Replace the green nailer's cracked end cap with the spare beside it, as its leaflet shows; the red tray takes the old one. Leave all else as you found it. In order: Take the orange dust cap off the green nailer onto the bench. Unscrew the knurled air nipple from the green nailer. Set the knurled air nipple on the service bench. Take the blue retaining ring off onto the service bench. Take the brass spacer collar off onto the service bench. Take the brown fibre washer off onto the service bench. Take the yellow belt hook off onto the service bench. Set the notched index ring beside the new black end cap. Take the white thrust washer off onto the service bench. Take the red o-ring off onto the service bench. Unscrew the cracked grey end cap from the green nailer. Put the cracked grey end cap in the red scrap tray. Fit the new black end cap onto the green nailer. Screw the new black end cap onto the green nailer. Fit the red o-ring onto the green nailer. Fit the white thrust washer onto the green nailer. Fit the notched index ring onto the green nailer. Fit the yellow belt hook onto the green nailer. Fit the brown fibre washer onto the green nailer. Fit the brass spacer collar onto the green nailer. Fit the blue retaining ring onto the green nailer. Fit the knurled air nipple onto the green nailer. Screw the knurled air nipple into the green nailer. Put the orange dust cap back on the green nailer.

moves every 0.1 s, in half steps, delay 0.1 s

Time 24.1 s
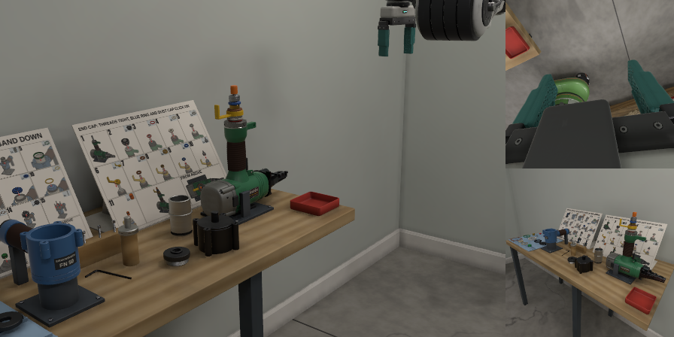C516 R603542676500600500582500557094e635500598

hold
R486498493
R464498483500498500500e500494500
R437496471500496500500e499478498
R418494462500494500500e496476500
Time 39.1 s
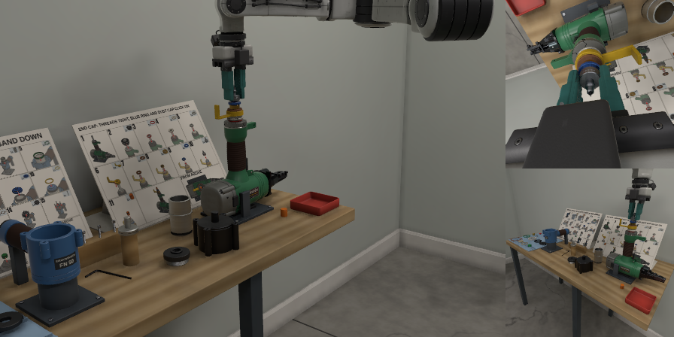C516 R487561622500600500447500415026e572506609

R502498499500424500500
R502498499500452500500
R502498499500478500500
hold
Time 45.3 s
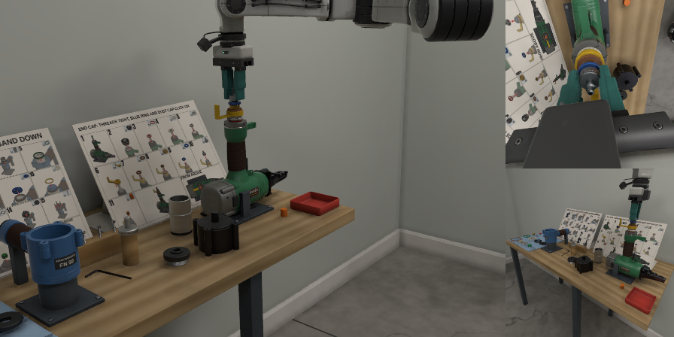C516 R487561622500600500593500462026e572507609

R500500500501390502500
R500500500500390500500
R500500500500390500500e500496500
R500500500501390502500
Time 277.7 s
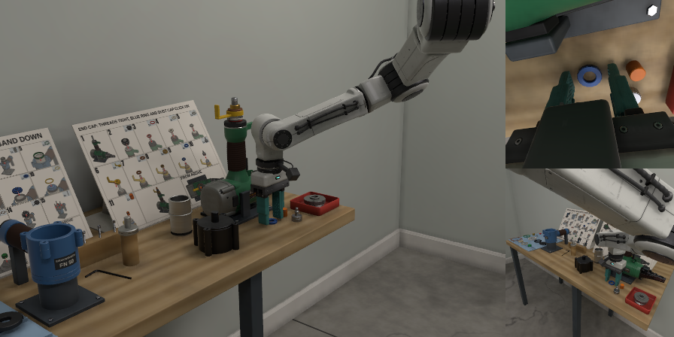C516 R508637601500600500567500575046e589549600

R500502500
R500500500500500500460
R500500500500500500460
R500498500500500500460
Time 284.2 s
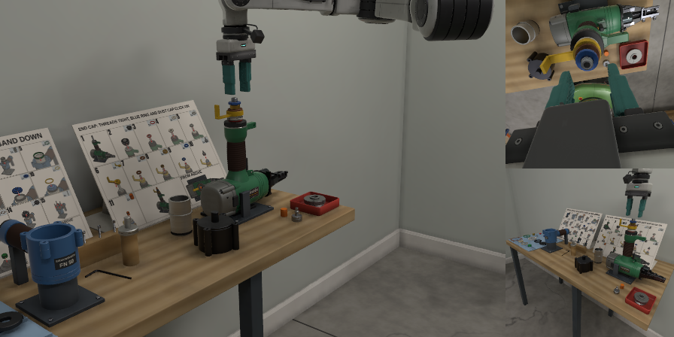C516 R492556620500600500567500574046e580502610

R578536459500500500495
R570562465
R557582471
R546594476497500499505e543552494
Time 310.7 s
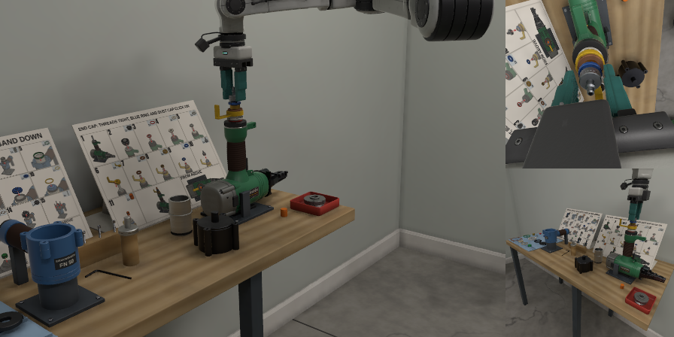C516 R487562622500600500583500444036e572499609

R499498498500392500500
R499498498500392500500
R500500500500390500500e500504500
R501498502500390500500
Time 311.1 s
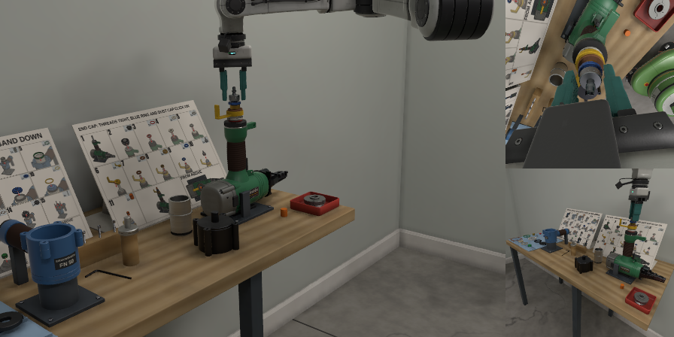C516 R487562622500600500598500521036e572500609

R502498499500390500500e498504501
R502500499500392500500
R500500500500392500500e500502500
R500500500500390500500
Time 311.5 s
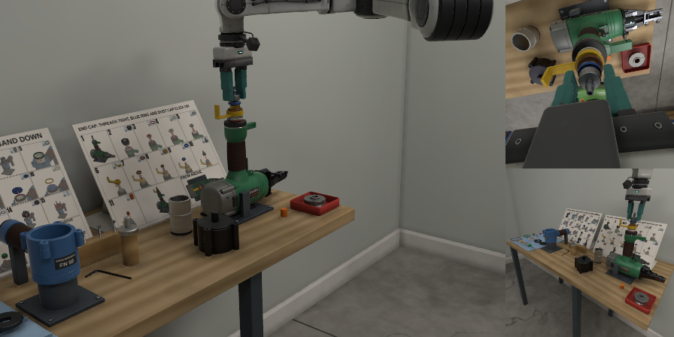C516 R487562622500600500552500585036e572501609

R499498498500390500500
R499500498500390500500e500504500
R500498500500392500500
R500498500500392500500e502498499
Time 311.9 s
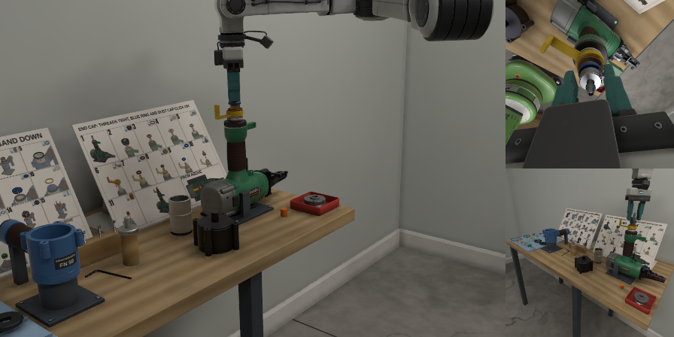C516 R487562622500600500465500594036e572502609

R500500500500390500500
R500500500500390500500e500504500
R500498500500392500500
R502500499500392500500e500498500
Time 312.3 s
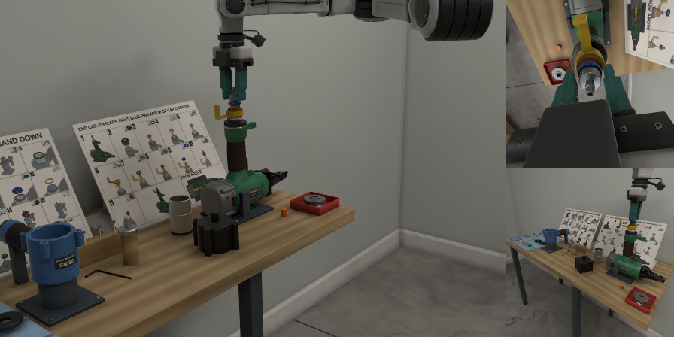C516 R487561622500600500412500548036e572503609

R502502499500390500500
R500498500501390502500
R500498500501390502500e503504501
R500500500500392500500
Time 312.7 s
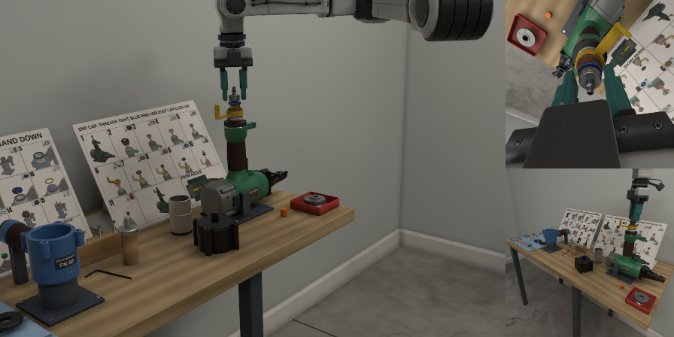C516 R487562622500600500405500470036e572504609

R500500500500392500500
R499500498500390500500
R500498500500394500500
R500500500500414500500
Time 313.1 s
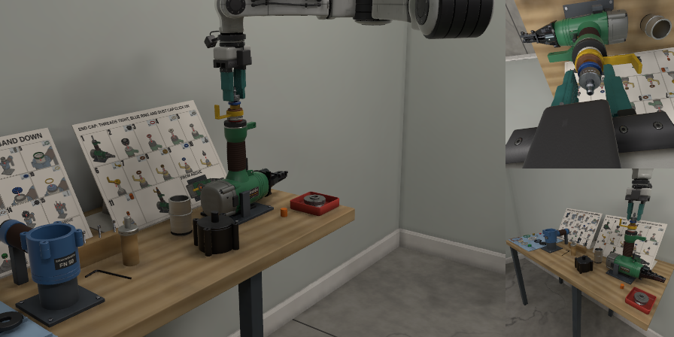C516 R487562622500600500455500411036e572505609

R500500500500438500500
R502498499500466500500
R500498500500488500500
hold
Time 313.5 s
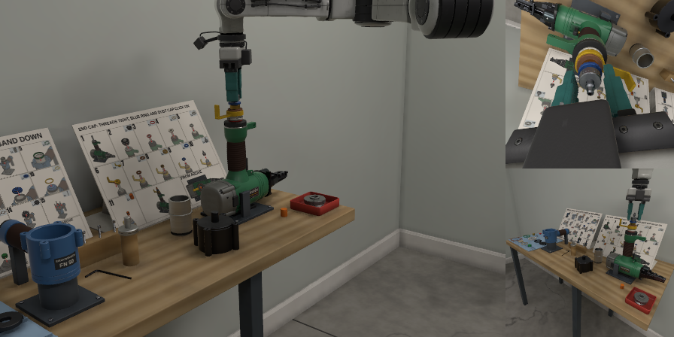C516 R487562622500600500483500401036e572506609

R499498498500500500464
hold
hold
hold
hold
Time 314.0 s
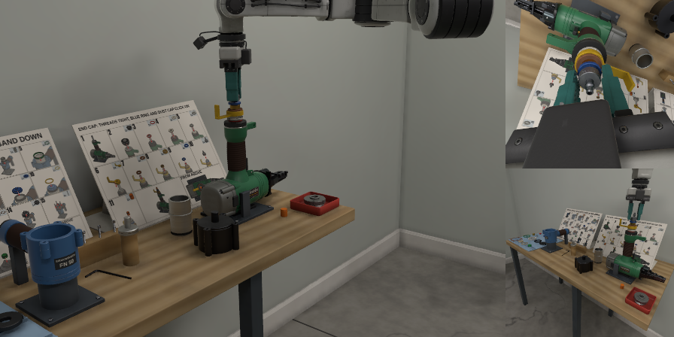C516 R487562622500600500483500401027e572506609

hold
R502500499500504500500
R502500499500522500500
R500500500500544500500
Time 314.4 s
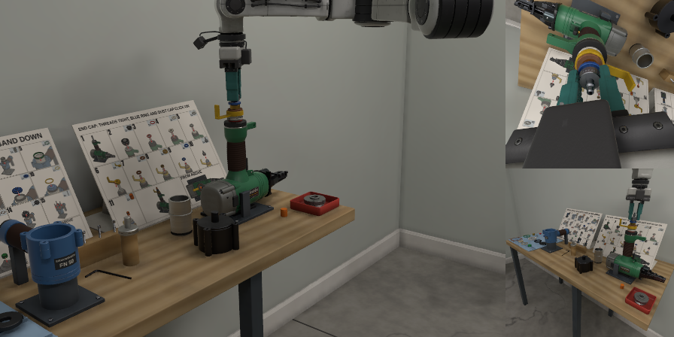C516 R487562622500600500481500402026e572506609

R500500500500570500500
R500500500500590500500
R502500499500600500500
R502500499500602500500
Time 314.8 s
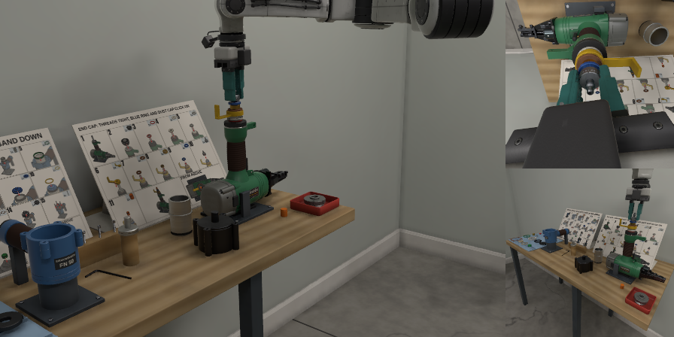C516 R487562622500600500432500427026e572508609

R500500500500602500500
R499500498500602500500
R499500498500604500500
R500500500500604500500
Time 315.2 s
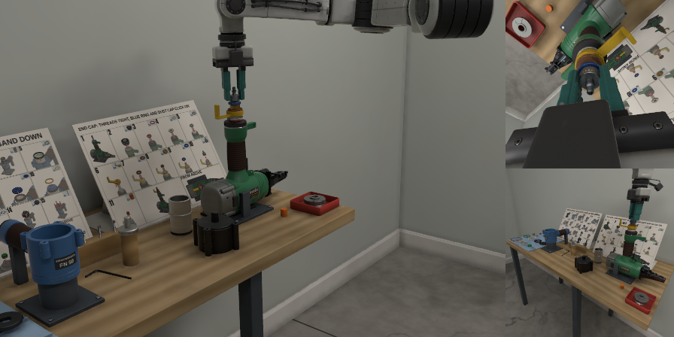C516 R487562622500600500400500494026e572511609

R500500500500602500500
R500500500500602500500
R500500500500602500500
R499500498500602500500
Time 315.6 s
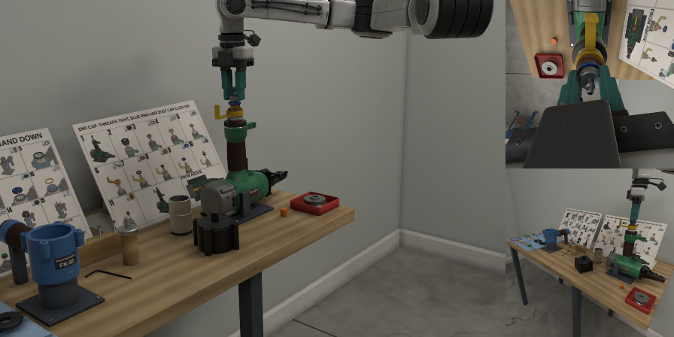C516 R487562622500600500430500571026e572514609

R499500498500602500500
R500500500500602500500
R500500500500602500500
R500500500500604500500
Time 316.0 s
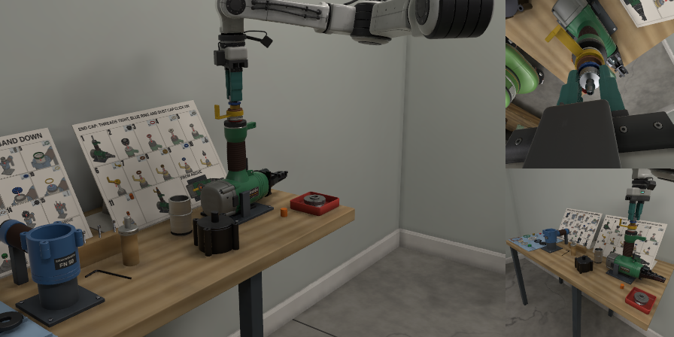C516 R487562622500600500488500599026e571517608

R500500500500604500500
R500500500500602500500e511402510
R500500500500602500500
R501500502498608501500
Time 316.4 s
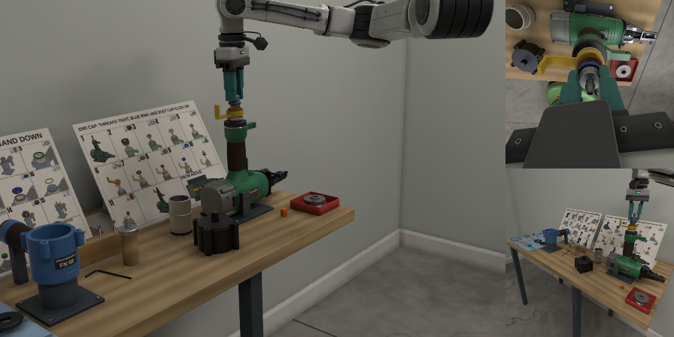C516 R487562622500600501558500582026e572507609

R500500500498606501500
R500500500500600500500
R500500500500584500500
R500500500500566500500
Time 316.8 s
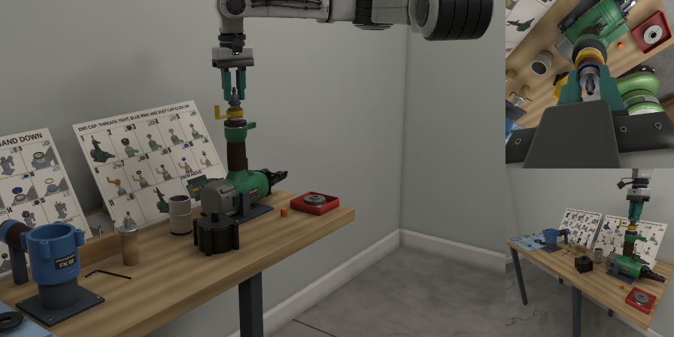C516 R487562622500600500598500520026e572508609

R500500500500558500500
R499500498500558500500
R500500500500558500500
R500500500500556500500
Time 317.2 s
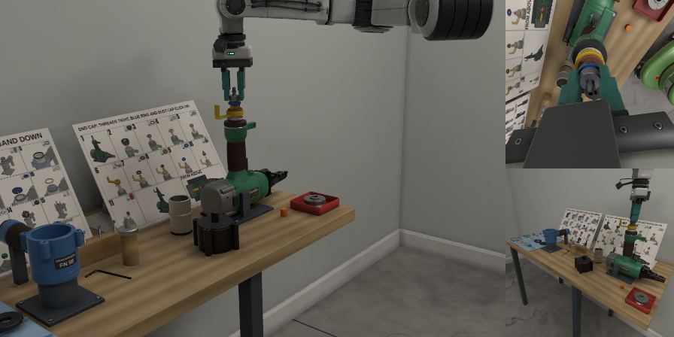C516 R487562622500600500597500477026e572510609

R500500500500536500500
hold
R500500500500504500500
hold
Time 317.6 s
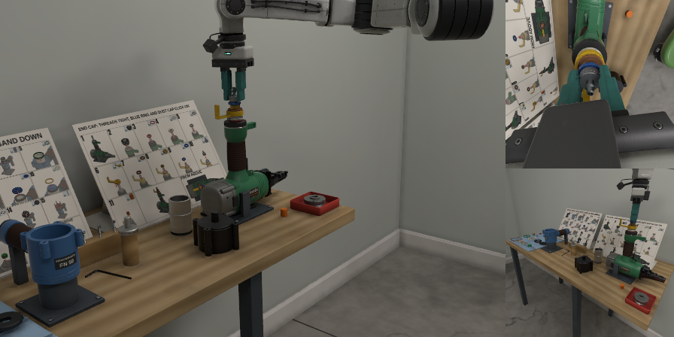C516 R487562622500600500591500458026e572510609

hold
hold
hold
R500500500500522500500
R500500500500540500500
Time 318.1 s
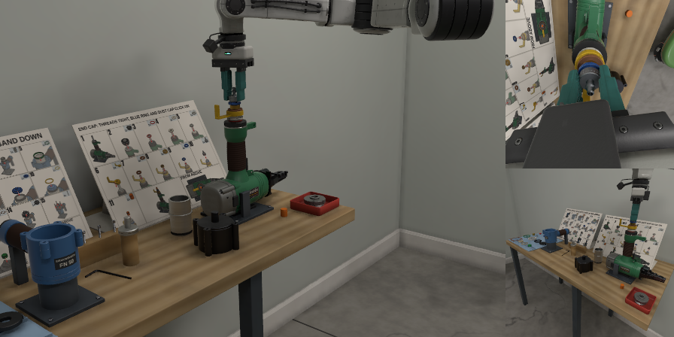C516 R487562622500600500588500453026e572511609

R499500498500532500500
hold
hold
hold
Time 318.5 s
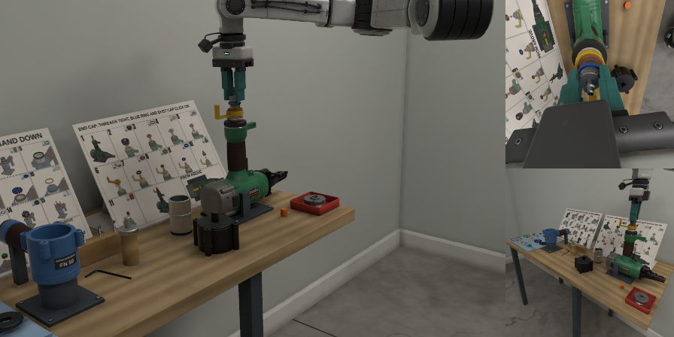C516 R487562622500600500581500441025e572511609

R500500500500502500516
hold
hold
hold
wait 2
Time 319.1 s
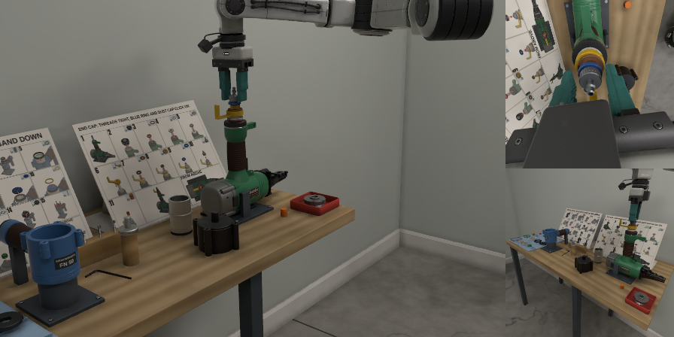C516 R487562622500600500581500441041e572511609

R500486500500496500500
R500466500500486500500
R504450498501478502500
R509444496500474500500e508466503
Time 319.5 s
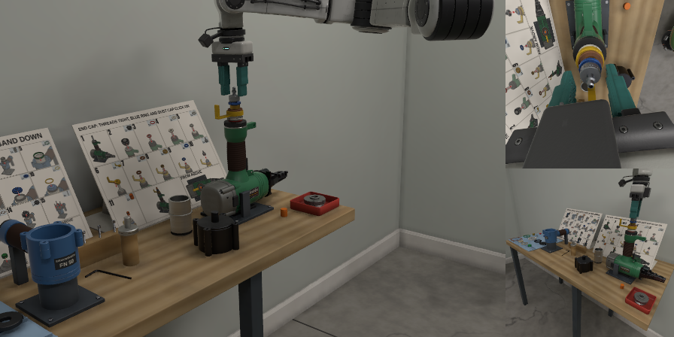C516 R487556622500600500586500448041e572508609

R519452494500472500500e519466503
R532468488500474500500
R547488484500472500500
R560502478500468500500
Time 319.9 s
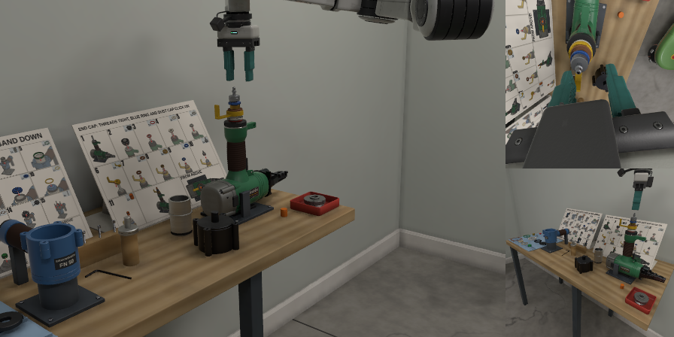C516 R494549620500600500594500467041e579504610

R562518477500466500491
R555534480499464498500
R544548485499462498500
R534558487500462500500
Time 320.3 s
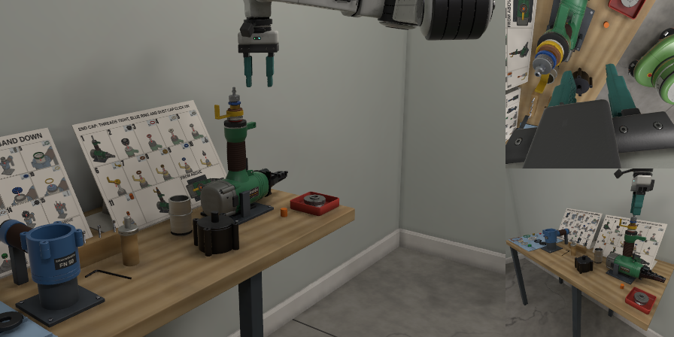C516 R506557616500600500600500497033e590510610

R526568491500462500500e529538496
R521578493500462500500e526536495
R516584493500462500500
R517586495500462500500
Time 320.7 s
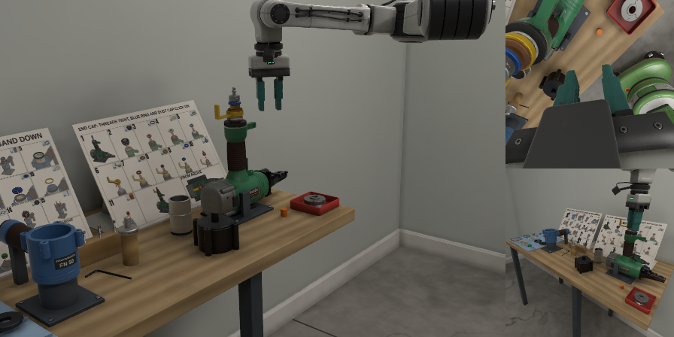C516 R510572614500600500598500522032e596518609

R515588494500462500500
R515590495500462500500
R515588494500460500500e513538490
R517588495500462500500e511532491
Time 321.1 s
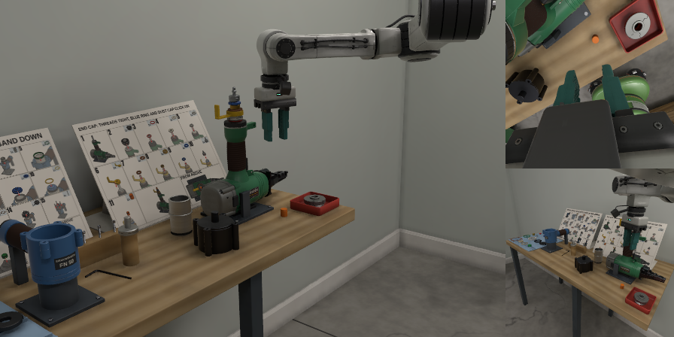C516 R513591613500600500587500549032e599528607

R515588495500462500500e510534489
R515588495500462500500e508536488
R513590494500468500500e503538488
R509592496500478500500e498542486
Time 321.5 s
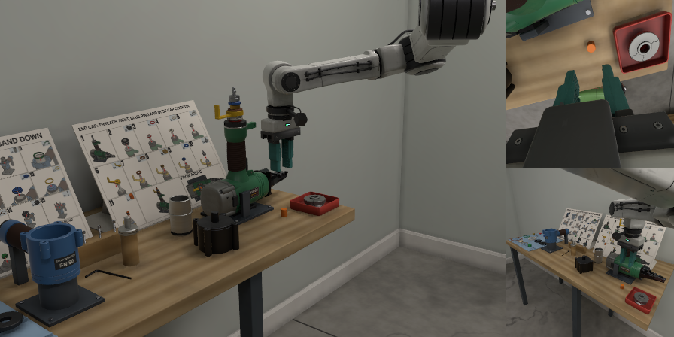C516 R517611612500600500571500570032e601536605

R505584498501486502500e495542485
R504568498e494532487
R502542499
R500516500
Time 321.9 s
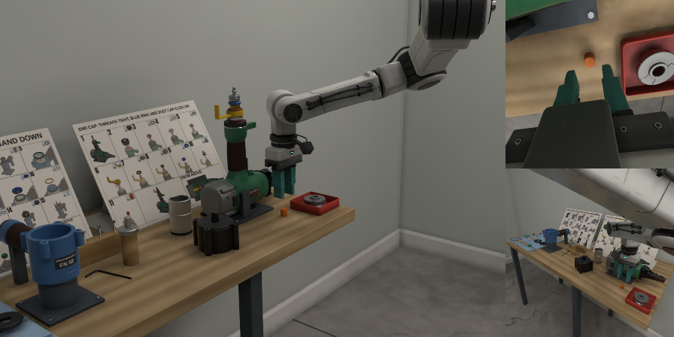C516 R517625612500600500566500575032e600543602

hold
hold
hold
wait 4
R498518501
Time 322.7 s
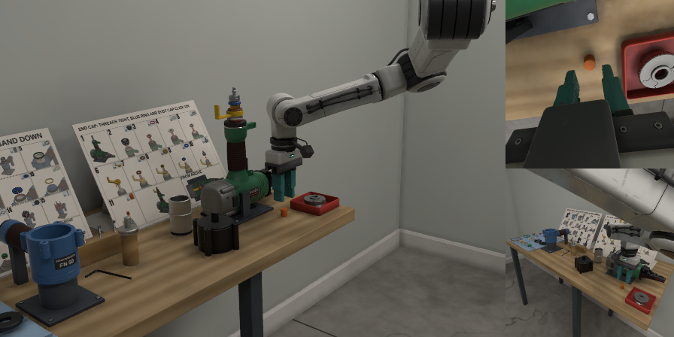C516 R517626612500600500567500575032e600543602

R496538502
R498544501
R500538500
R500530500
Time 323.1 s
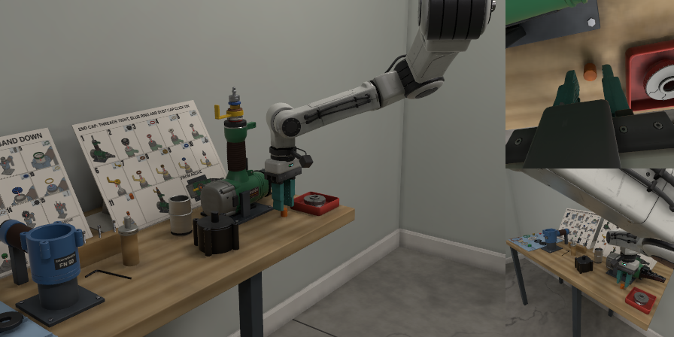C516 R517634612500600500567501575032e598548600

R500522500
hold
R500504500
hold
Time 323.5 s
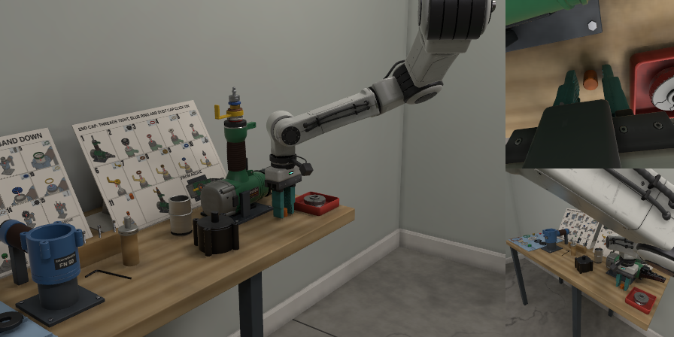C516 R517637612500600500567500575032e597549599

R500500500500500500468
hold
hold
hold
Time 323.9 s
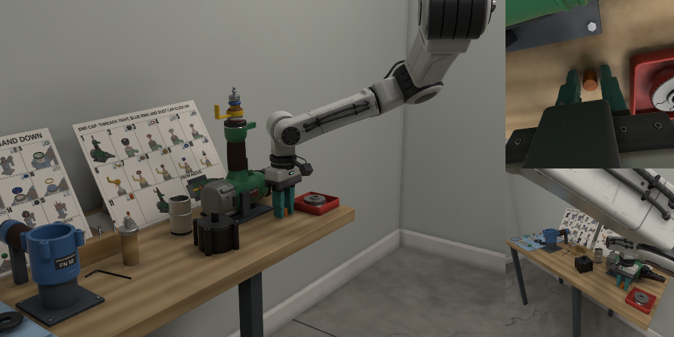C516 R517637612500600500567500575018e597549599

R500498500
hold
R500484500
R500462500e506476513
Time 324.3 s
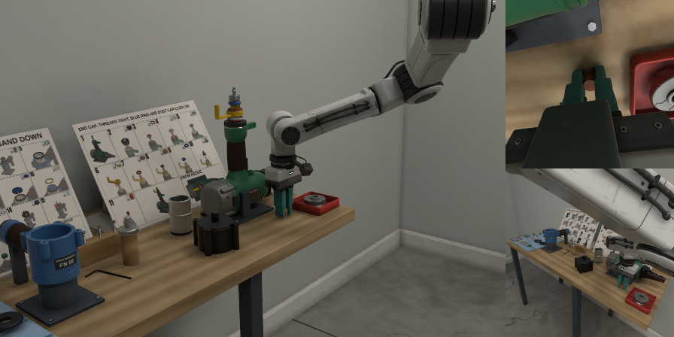C516 R517636612500600500567500575017e597549599

R498434501
R496412502
R492398501
R488394503e499442522
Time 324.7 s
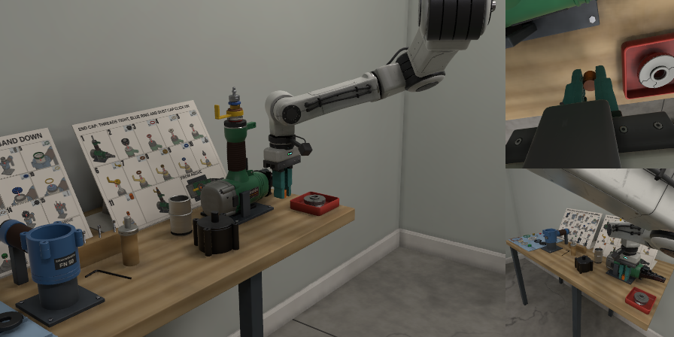C516 R516619612499600500567500575017e600540603

R486392504e493438523
R485392505e491440519
R485394505e492442517
R485392506e489438516
